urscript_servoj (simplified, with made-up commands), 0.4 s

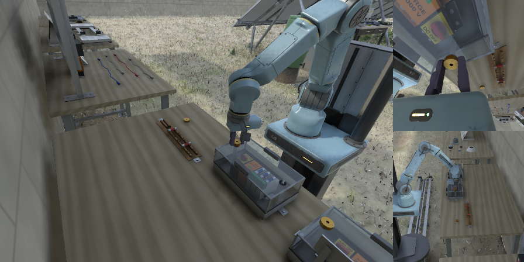R joints -28 31 -32 109 8 54 74, 533 33 108, 0 0 -100, 97 -26 0, 25. Torso joints 508. Base. Camera 954 437 524, -46 -69 -56, -85 53 5
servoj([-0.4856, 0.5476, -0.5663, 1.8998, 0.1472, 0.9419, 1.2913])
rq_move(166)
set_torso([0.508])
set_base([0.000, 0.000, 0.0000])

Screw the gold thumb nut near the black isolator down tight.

servoj([-0.6596, 0.6218, -0.8513, 1.9346, 0.3310, 1.0147, 2.0081])
rq_move(200)
set_base([0.000, 0.000, -0.0003])
